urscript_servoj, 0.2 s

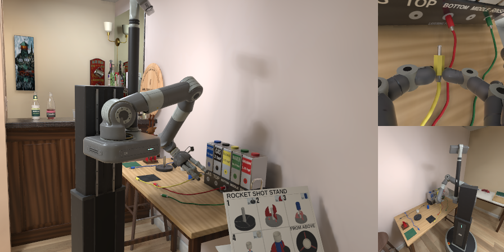R joints -76 69 40 112 103 -98 65, 70 521 95, 67 34 -66, 72 -53 45, 8, tips 0 -19 158, 30 95 177, 0 12 161, -30 95 176. Torso joints 910. Base. Camera 1119 -687 622, -68 72 -15, 72 69 5
servoj([-1.3310, 1.1993, 0.7039, 1.9573, 1.7987, -1.7181, 1.1273])
rq_move(242)
set_thumb([0.000, -0.019, 0.158])
set_index([0.030, 0.095, 0.177])
set_middle([0.000, 0.012, 0.161])
set_ring([-0.030, 0.095, 0.176])
set_torso([0.910])
set_base([0.000, 0.000, 0.0000])

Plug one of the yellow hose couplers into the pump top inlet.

servoj([-1.2562, 1.2655, 0.6732, 1.9439, 1.5343, -1.6402, 0.9329])
rq_move(255)
set_thumb([0.000, -0.002, 0.147])
set_index([0.030, 0.094, 0.177])
set_middle([0.000, -0.016, 0.140])
set_base([0.000, 0.000, -0.0003])
